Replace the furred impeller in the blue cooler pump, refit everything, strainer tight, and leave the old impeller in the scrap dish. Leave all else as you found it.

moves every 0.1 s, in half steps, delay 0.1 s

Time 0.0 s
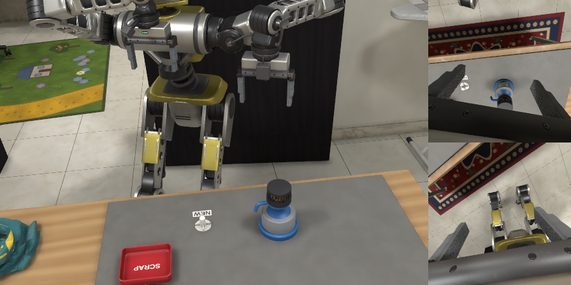C535 R449636546500600500403500525110e379593556 L524646510500600500597500475110e569600565

hold
B500500504
B500500514
B500500527
L501500501 B500500540
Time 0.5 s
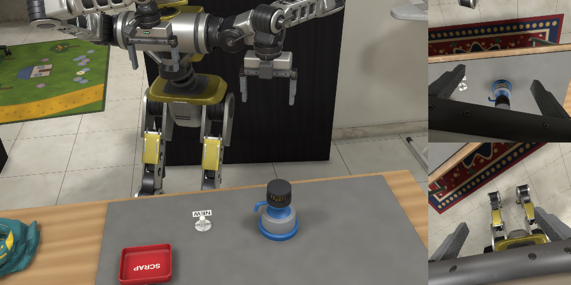C535 R451636546500600500403500522110e379593555 L526646511500600500597500478110e570600567

B500500552
R503500500 L501500501 B500500563
B500500570
L501500501 B500500574
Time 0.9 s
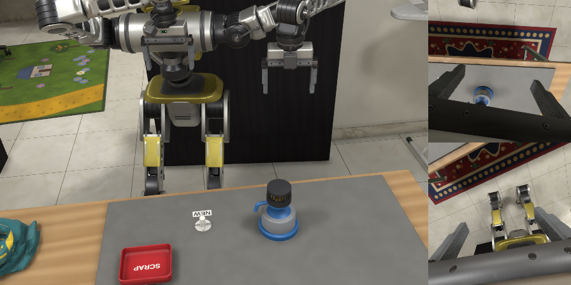C535 R462636546500600500400500506110e389593545 L542646524500600500600500494110e576601584

L501500501 B500500576
B500500576
B500500573
B500500567
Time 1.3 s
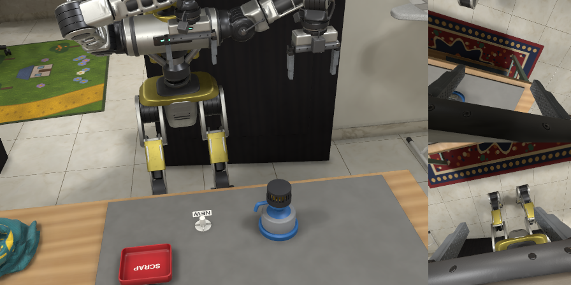C535 R478636549500600500401500484110e407593532 L561646546500600500599500516110e580601612

B500500559
L499500499 B500500548
B500500536
R499500499 B500500523
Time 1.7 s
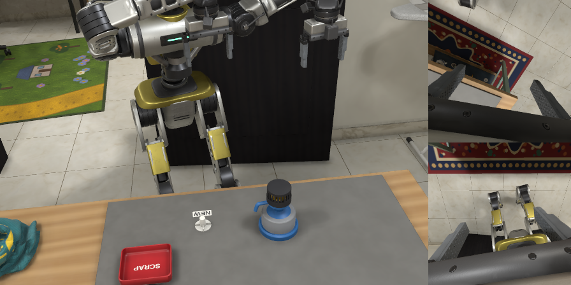C535 R488636554500600500405500468110e422593525 L570647565500600500595500532110e579601634

L500500497 B501500510
R499500499 B508500502
R499500499 B521500499
B536500500
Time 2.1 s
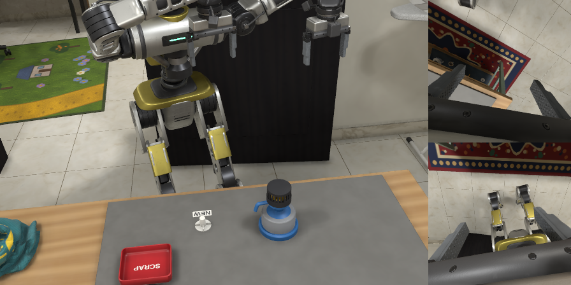C535 R490636553500600500406500465110e426593522 L572646566500600500594500535110e578601638

R501502496 L501502496 B548500500
B556500500
B560500500
B560500501
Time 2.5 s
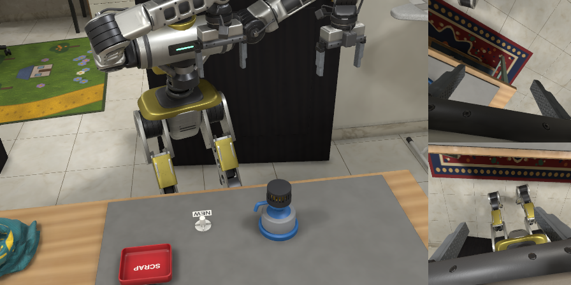C535 R498636533500600500406500465110e433593505 L580646546500600500594500535110e584601620

B556500501
B547500500
B535500500
B520500500
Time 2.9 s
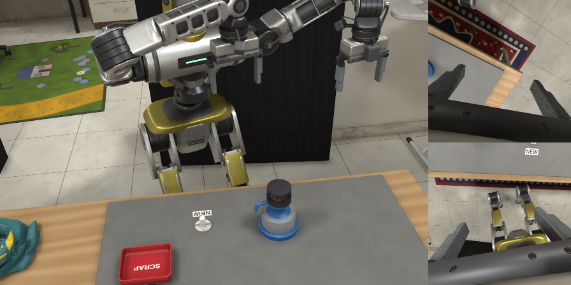C535 R506636512500600500406500465110e441593482 L588647525500600500594500535110e593600598

hold
hold
hold
hold
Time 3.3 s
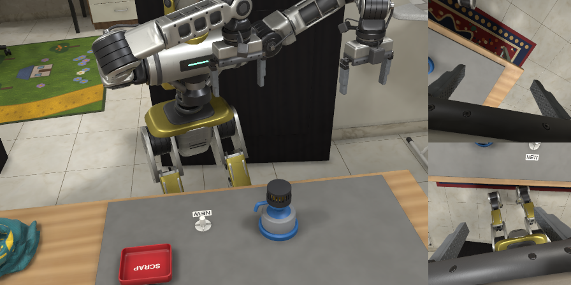C535 R507636509500600500406500465110e443593477 L589646522500600500594500535110e594600593

hold
hold
hold
Le493486502
Le483470503
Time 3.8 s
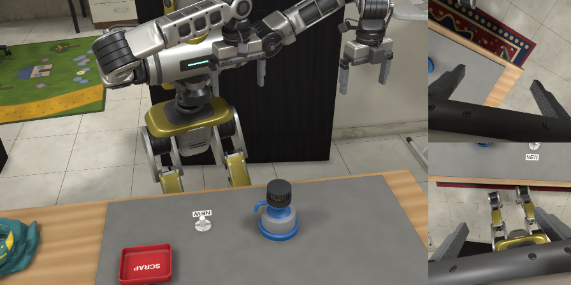C535 R507636509500600500406500465110e443593478 L589647522500600500594500535110e594601594

Le477460504
Le475456504
R501500496500508500468 L500502497499498504500e480468504
R507502484500534500500 L500510494493490513500e503508506
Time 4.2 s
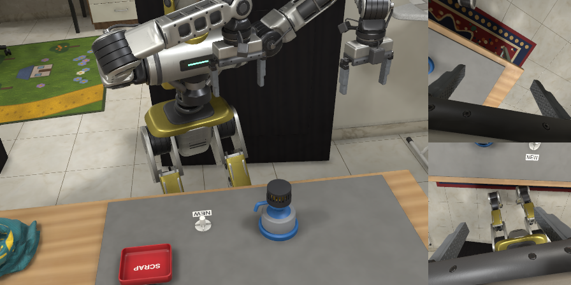C535 R507636509500600500406500465109e443593478 L589646522500600500594500535110e590593594

R512500473500560500500 L501516490489484523500
R516500468500572500500 L501520487488480530500
R514502467500572500500 L501520484488478530500
R514504467500572500500 L501522484490478531500
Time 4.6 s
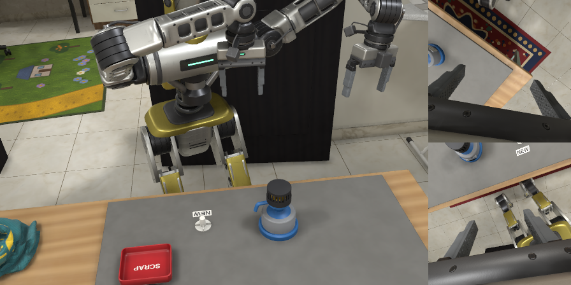C535 R509636504500600500400500508078e442591478 L589650520483598492587519545110e592598596

R514504467500574500500 L501524484491478533500
R516506468499576499500e499484513 L501526484490476534500
R514508467499576499500e500482514 L498526485490476537500
R514508467500578500500 L498528482493474540500
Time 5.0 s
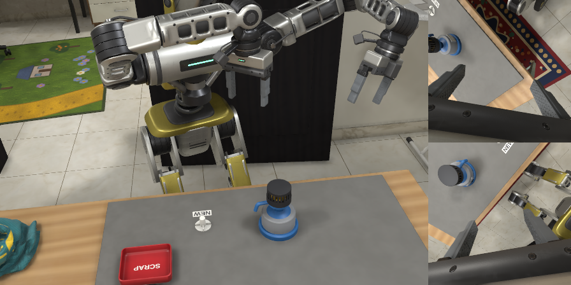C535 R512637496500600500419500559078e442588480 L589655516462590480570543557110e596609598

R514508467500580500500 L498532479496474543500
R514512464500582500500 L495536476496474545500
R514512467500578500500 L494536478497476544500e510586501
R512510473500564500500 L492530479498480537500e505608494
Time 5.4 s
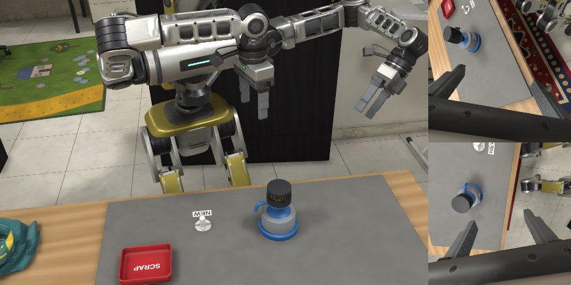C535 R515639489500600500466500594078e443586482 L588662512440573467541563566110e599622599

R509508478499552499500 L491524481501484531500
R508508483499546499500 L489520479501488528500
R509512478500554500500e509492508 L488524475503488535500
R512516473500570500500 L479530464504484545500
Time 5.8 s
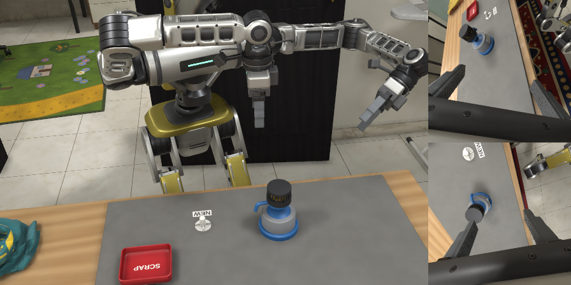C535 R517641485500600500505500600078e445586483 L586667508428557460517570569110e600641597

R514520467500582500500 L469534454507484554500
R514522467500586500500 L460532446512490558500
R513524468500586500500 L453530439515496555500
R513526471500584500500 L447528437517500549500
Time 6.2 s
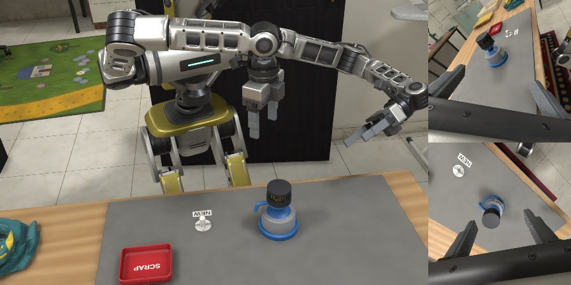C535 R520646478500600500560500580078e448585485 L579674497415529456484565574110e597658589

R512526473500584500500e520500511 L444524437520504543500
R512528473500584500500e522500512 L443520438521508536500
R512528473500582500500 L443516441521512528500
R510528474500580500500 L444516445522516520500
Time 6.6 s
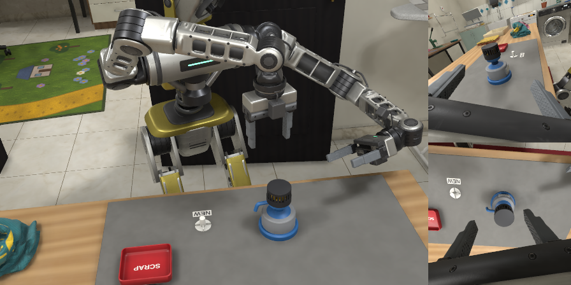C535 R523652472500600500595500530078e453586487 L567679484407508463470546584110e591671573

R511528477500580500500 L446516449523518516500
R509530478499578499500 L447518454524518509500
R508530480497576500500e514518491 L450522456524516501500
R508528483500576500500e509528481 L455526458525516493500
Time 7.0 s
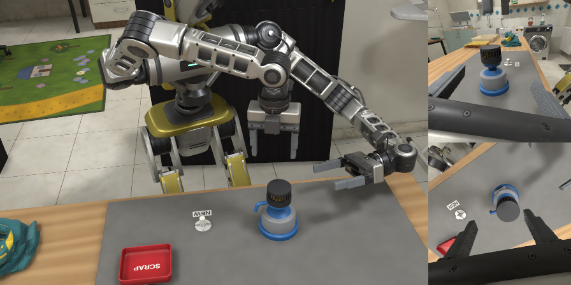C535 R525658467500600500596500473078e457588488 L555682473403504476478527594110e585675556

R508530483500574500500e511528485 L462530462527516489500
R508530483500572500500e509526487 L471532467528512482500
R507530484500572500500e508528486 L482528472527508476500
R507530484500572500500e507528487 L494524478525504474500e497464462
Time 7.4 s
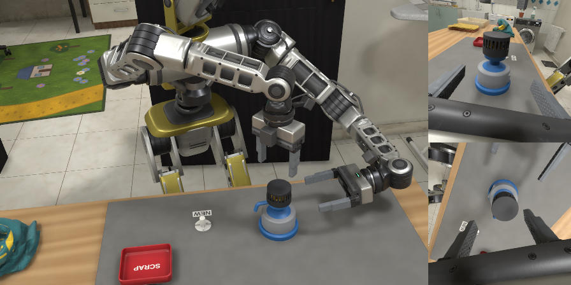C535 R527664463500600500568500427078e459593485 L548689466402517488490509599110e580671542

R505524489500556500500e507518493 L499516483518502478500
R504510496500528500500 L504508493508500488500
R500502500 L501502499
hold
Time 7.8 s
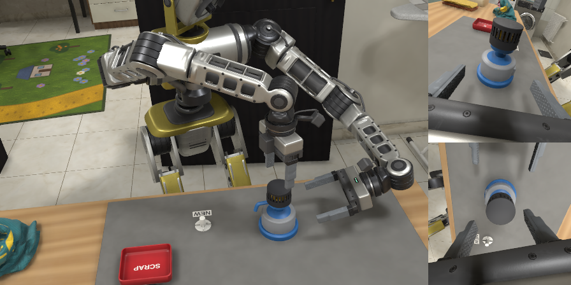C535 R528668461500600500541500409078e461597483 L548691463405529493492500600110e580666536

hold
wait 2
L499500501
hold
hold
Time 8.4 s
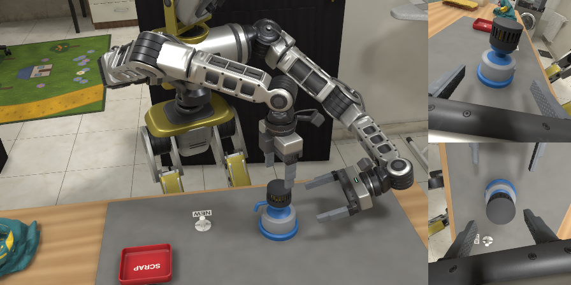C535 R527668461500600500542500409078e461597483 L547691463405529492492500600110e580666536

hold
R500518497 L462520494
R501536496 L420538489
R501546496 L396544488
R501546499 L401534489500498500500
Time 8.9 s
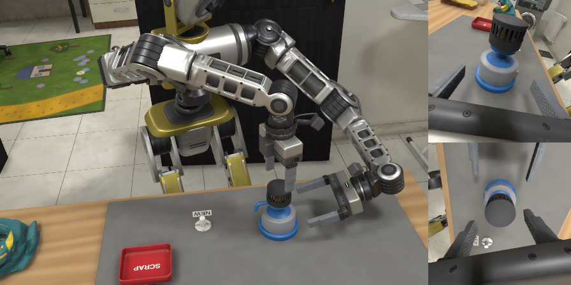C535 R528672461500600500542500409078e461599482 L539695462405529492492500600110e578669536

R501544501e501524490 L426522494
R499542501e498530485 L459512497
R500532500e497524489 L484506499
R500522500 L496502499
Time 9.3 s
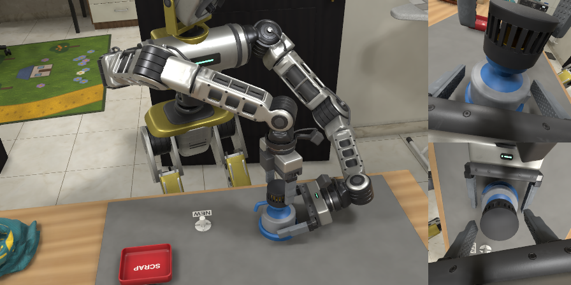C535 R528681461500600500542500409078e462604480 L524701460405529492491500600110e573675537

R500510500
hold
hold
R500500500500500500460 L500500500500500500460
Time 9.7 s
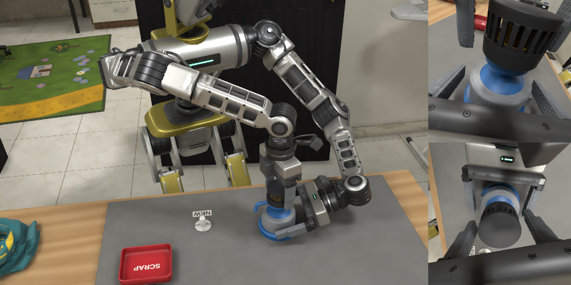C535 R528684461500600500542500409078e462606479 L523701460405529492491500600110e573675536

R500500500500500500460 L500500500500500500460
R500500500500500500460 L500500500500500500460
R500500500500500500490 L501500499500500500490
R500500500500500500490 L501500499500500500490
